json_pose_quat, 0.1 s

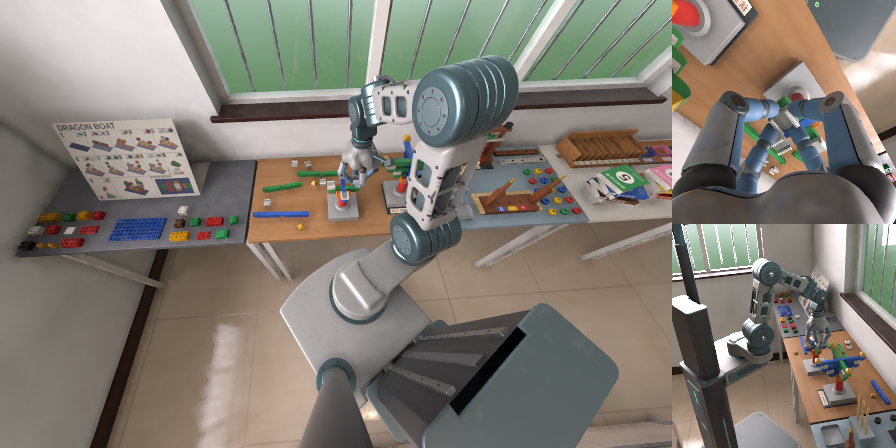R 362 -240 924, 1 0 -100, 45 90 0, 24, tips 0 -22 156, 22 0 156, 0 21 156, -21 0 157. Base. Head -36 61. Camera -8 124 1529, 39 -29 -88, -59 -80 0
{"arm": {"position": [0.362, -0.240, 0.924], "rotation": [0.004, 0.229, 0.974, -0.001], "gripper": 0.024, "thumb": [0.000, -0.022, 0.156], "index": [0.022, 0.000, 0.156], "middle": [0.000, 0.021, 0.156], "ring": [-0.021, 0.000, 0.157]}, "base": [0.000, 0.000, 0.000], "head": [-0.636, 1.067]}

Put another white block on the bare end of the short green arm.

{"arm": {"position": [0.360, -0.240, 0.915], "rotation": [0.003, 0.228, 0.974, -0.002], "gripper": 0.009, "thumb": [0.000, -0.016, 0.154], "index": [0.011, 0.000, 0.151], "middle": [0.000, 0.011, 0.151], "ring": [-0.011, 0.000, 0.152]}}
